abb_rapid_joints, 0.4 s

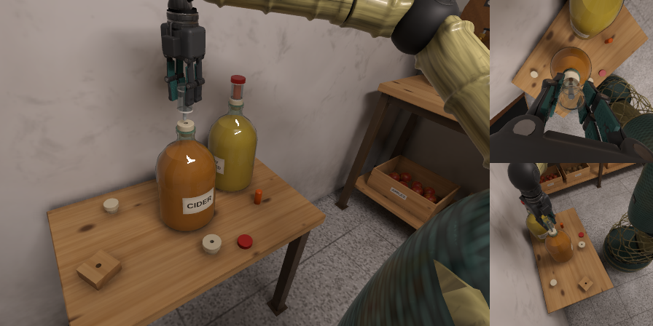R joints 116 4 85 80 116 92 -59, 688 238 403, 0 -1 -100, -71 -71 0, 35. Torso joints 470. Camera 51 296 656, 77 -28 -57, -27 -96 10
MoveAbsJ [116.0,3.6,85.4,80.3,115.8,92.1,-58.9], vmax, fine, tool0;
g_MoveTo 34.9;
Set_torso [470.4];

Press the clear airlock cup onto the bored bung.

MoveAbsJ [116.8,2.6,84.0,80.8,114.1,92.4,-58.3], vmax, fine, tool0;
g_MoveTo 25.3;
